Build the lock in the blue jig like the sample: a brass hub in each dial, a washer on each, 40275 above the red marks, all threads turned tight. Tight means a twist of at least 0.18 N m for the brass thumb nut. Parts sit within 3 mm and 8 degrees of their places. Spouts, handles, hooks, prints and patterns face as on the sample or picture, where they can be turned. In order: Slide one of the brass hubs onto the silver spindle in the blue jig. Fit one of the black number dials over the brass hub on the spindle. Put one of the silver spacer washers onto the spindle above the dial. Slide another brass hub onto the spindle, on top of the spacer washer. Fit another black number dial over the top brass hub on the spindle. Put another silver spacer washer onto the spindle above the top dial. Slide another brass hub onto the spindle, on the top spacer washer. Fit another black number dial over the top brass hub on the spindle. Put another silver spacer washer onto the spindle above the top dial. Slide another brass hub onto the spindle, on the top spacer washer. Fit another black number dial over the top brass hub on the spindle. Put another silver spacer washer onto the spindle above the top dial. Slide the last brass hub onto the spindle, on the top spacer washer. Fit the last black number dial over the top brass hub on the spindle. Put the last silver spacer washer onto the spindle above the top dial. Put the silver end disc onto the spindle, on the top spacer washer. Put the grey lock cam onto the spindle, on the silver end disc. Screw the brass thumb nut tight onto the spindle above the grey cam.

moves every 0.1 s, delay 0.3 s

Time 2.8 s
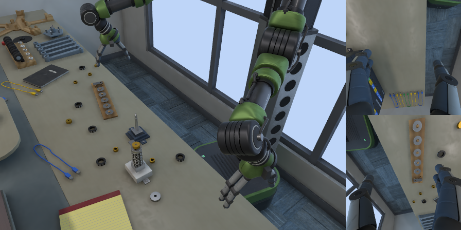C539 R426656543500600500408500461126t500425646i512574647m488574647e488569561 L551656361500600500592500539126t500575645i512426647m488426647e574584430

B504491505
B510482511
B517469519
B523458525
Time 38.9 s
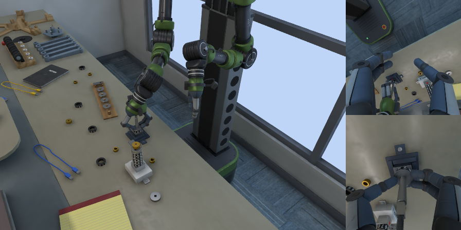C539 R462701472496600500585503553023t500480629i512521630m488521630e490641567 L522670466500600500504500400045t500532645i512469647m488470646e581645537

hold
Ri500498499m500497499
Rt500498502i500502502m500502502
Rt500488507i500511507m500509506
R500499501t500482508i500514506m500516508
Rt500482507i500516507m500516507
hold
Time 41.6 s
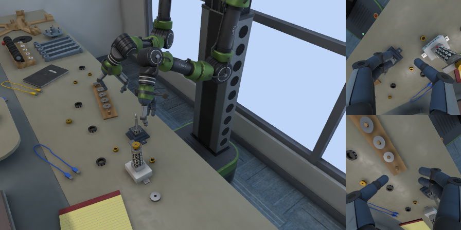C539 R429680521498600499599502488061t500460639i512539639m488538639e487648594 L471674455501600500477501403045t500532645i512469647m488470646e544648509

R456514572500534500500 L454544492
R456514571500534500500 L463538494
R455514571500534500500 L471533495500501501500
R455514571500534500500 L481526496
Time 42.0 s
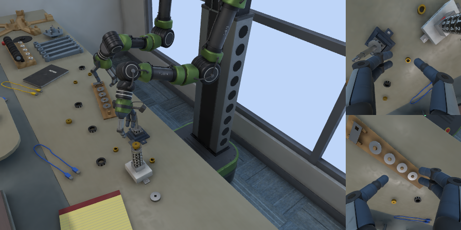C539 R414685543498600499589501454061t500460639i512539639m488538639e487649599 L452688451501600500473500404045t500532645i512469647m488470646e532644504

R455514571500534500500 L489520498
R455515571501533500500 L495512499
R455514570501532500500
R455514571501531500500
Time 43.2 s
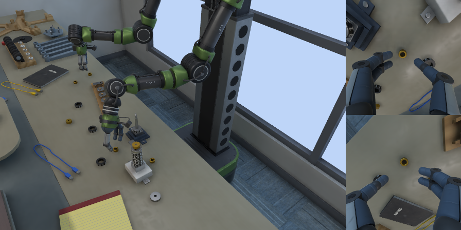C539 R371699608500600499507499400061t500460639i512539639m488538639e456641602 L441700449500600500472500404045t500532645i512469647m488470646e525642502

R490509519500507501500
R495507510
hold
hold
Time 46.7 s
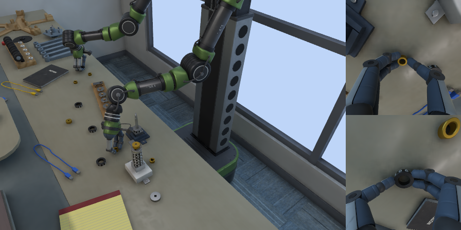C539 R362712621500600500489500401030t500476629i512523631m488524630e445635606 L442707449500600500472500404013t500515645i512486646m488484646e525642502

L517438519500502500500i500505498m500506498
L524441528t500493498i500506498
L529447535500503500500m500507498
L532459539500503500500t500492497
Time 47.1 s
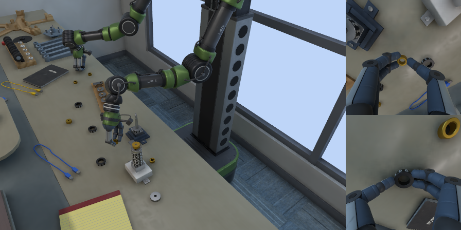C539 R362712621500600500489500401030t500476629i512523631m488523631e445635606 L443693451500600500472500404013t500515645i512486646m488484646e528643504

L532470539501504500500
L530481535501503499500
L526489530501503499500
L520494522
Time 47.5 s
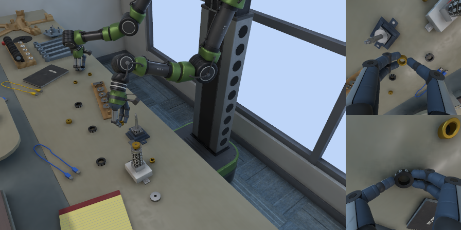C539 R362712621500600500489500401030t500476629i512523631m488523631e445635606 L452677462499600499469499405013t500515645i512486646m488484647e536646509

L515497516500502500500
L509499509
L505499505500501500500
hold
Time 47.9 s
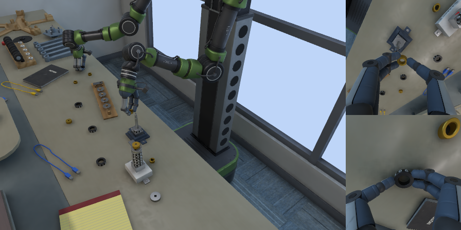C539 R362712621500600500489500401030t500476629i512523631m488523631e444635606 L459673471500600500466500406013t500515645i512486646m488484647e543648512

hold
hold
hold
hold
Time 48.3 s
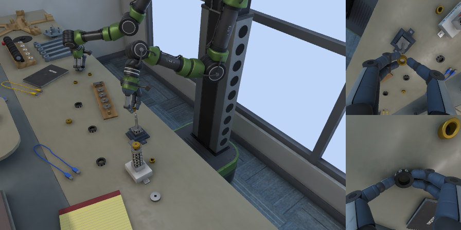C539 R362712621500600500489500401030t500476629i512523631m488523631e444635606 L460673473500600500465500406013t500515645i512486646m488484647e544648513

L504500498502500500500
L506500497503500500500
L508501496504500499500
L507503496504500499500
L506506497
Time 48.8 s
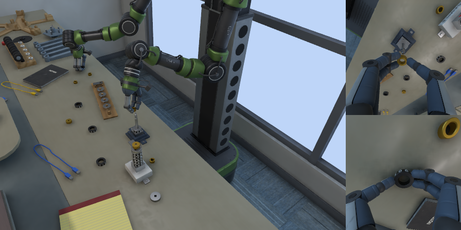C539 R362712621500600500489500401030t500476629i512523631m488523631e444635606 L461673473500600501465501406013t500515645i512486646m488484647e544648513

L504511499
L502515499
L502518500
L501520500
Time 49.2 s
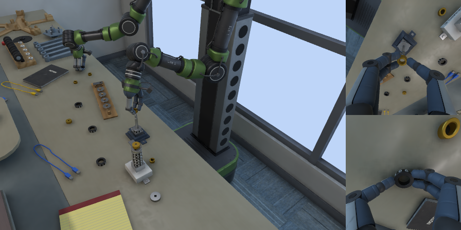C539 R362712621500600500489500401030t500476629i512523631m488523631e445635606 L462675472501600504465504406013t500515645i512486646m488484647e545648512

L501522500
L501525500
L501528500
L502531500
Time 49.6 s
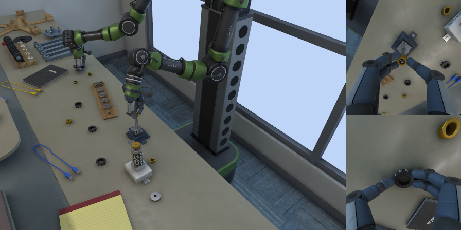C539 R362712621500600500489500401030t500476629i512523631m488523631e444635606 L462681472501600505465505406013t500515645i512486646m488484647e547649513

L502532500
L502528500
L501521500
L501513500
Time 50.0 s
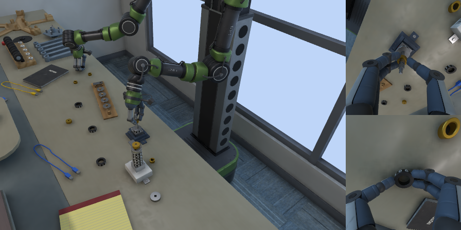C539 R362712621500600500489500401030t500476629i512523631m488523631e444635606 L463690472501600504465505406013t500515645i512486646m488484647e549649514

hold
Lt500494498i500507498m500508497
hold
Rm500495497
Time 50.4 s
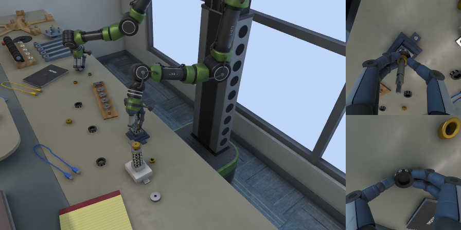C539 R362712621500600500489500401030t500476629i512523631m488523631e444635606 L463696472501600504465505406013t500515645i512486646m488484647e549649514

hold
hold
Li500505498m500507498
Lt500502501i500497501m500498501
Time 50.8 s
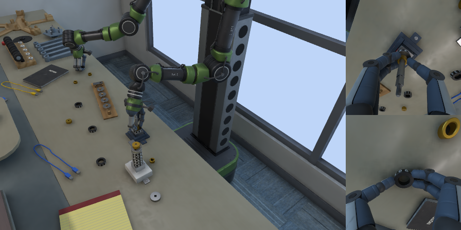C539 R362712621500600500489500401030t500476629i512523630m488523630e444635606 L463696472501600504465505406013t500515645i512486646m488485646e549649514

Lt500519505i500476505m500481505
Lt500543505i500462505m500463506
Lt500546502i500449500m500456501
Lt500540496i500460496m500460496
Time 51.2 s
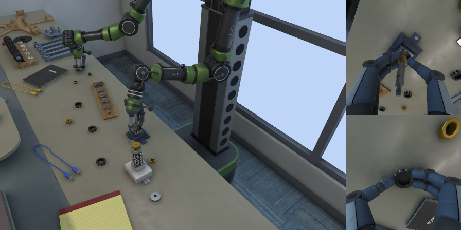C539 R362712621500600500489500401030t500476629i512523630m488523630e444635606 L463696472501600504465504406021t500519647i512481648m488481648e549649514

Lt500524494i500474494m500474494
Lt500513496m500485496
Lt500506498i500495498
R502497500 L501498499t500497499i500503499m500502499
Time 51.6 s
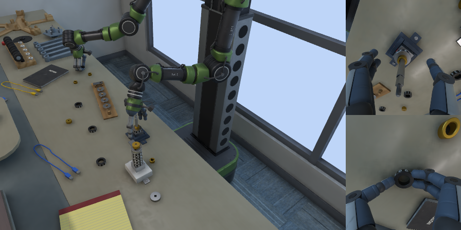C539 R362712621500600500489500401030t500476629i512523630m488523630e444635606 L463696472501600504465505406120t500569647i512431648m488433649e549649514

R502489500 L501490499t500488500i500512500m500511499
R502478498 L501478499t500488500i500512500
R506464492501497500500 L501464500t500489500i500511500m500510500
R512455482501493500500 L503452500t500489500i500511500m500511500
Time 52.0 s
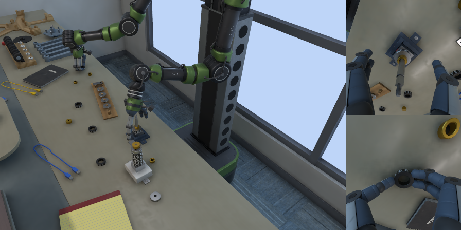C539 R362712621500600500489500401030t500476629i512523630m488523630e445635606 L463696472501600504465505406120t500569646i512432647m488432647e549649514

R523455466500487499500 L513446499500499500500t500489500i500511500m500512500
R533460451500482499500 L526447497499498500500t500489500i500511500m500511500
R540466442500478500500 L546458494499495500500t500489498i500511498m500511498
R543470437500476500500 L563471492499493500500t500489494i500511494m500511494
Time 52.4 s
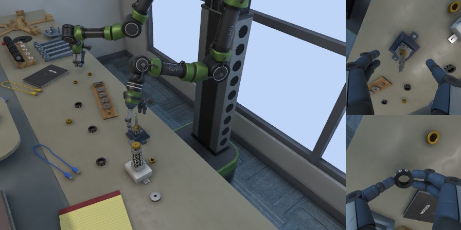C539 R365700617500600500495500400030t500476629i512523630m488523630e451639604 L463683472501600504465504406092t500555646i512446647m488446647e548649513

R543471436500474500500 L575481491499490500500t500497500i500503500m500503500
R543472435500473499500 L580486491498489500500t500497497i500503496m500504496
R543473435499472499500 L580488491498487499500t500498500i500502500m500502500
R543474435499472499500 L578489492498485499500t500493498i500506498m500506498
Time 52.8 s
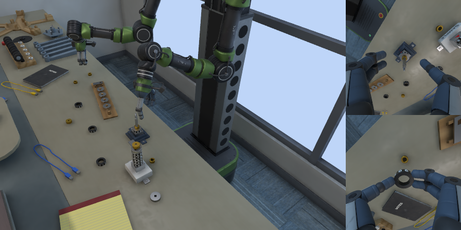C539 R377690598500600501520501402030t500476629i512523630m488523630e465645600 L480672470500600503472503404067t500543642i512459643m488459643e558649517

R543475435499471499500 L572490492499484499500t500499500i500501500m500501500
R543477435499470500500 L566492493499484499500t500497500i500502500m500502500
R544479435499468500500 L556496494499485499500t500501500i500499500m500499500
R544481434499468500500 L545500496499487499500t500498499i500501499m500501499
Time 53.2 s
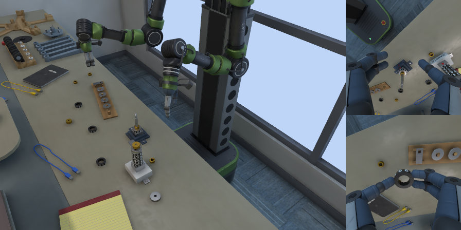C539 R391682578500600500548500412030t500476629i512523630m488523630e475647598 L504668467500600501486501401061t500539642i512461643m488462643e573648526

R544484434500467499500 L532505497499490500500t500495498i500504499m500504499
R544487433500467499500 L521507498499493500500t500494498
R544492433500466499500 L512507499i500504499m500504499
R545496432499466500500 Lt500505499i500496499m500496499
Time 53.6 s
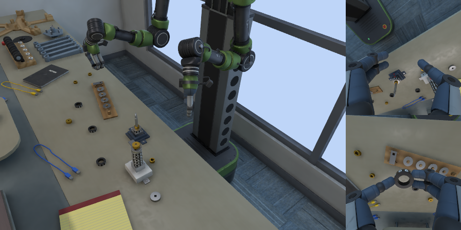C539 R405675558500600500575501434030t500476629i512523630m488523630e482648597 L520668466500600501501501400058t500538641i512462642m488463642e579646535

R545499432499467500500
R545501432499467500500
R545502432499468499500
R545502432499468499500
